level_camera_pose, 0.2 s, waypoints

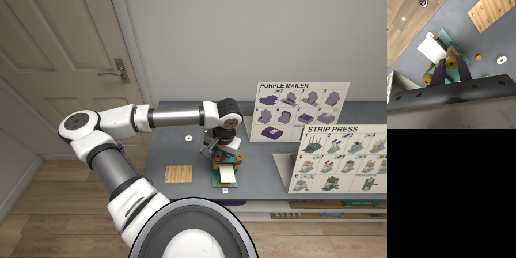R 93 517 296, 0 100 -1, -88 0 47, 26. Base. Head 0 50. Camera 671, 0 77 64, 100 0 0
R523629324500600499412500547026 B500500500 E500500

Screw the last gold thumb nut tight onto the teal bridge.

R523629324500600499441501581041
